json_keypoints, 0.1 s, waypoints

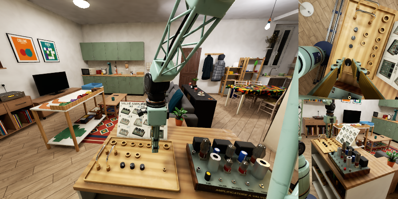R 487 29 1062, 1 0 -100, 97 -23 1, 28. Base. Head -17 20. Camera 69 184 1485, 90 -27 -34, -29 -96 0
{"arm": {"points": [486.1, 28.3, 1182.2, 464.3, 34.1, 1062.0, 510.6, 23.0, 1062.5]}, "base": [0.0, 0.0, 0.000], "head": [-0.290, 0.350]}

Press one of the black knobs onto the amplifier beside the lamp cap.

{"arm": {"points": [465.2, -48.5, 1232.2, 455.8, -43.0, 1112.3, 473.4, -53.2, 1112.1]}, "base": [-0.1, -0.1, 0.001], "head": [-0.281, 0.350]}
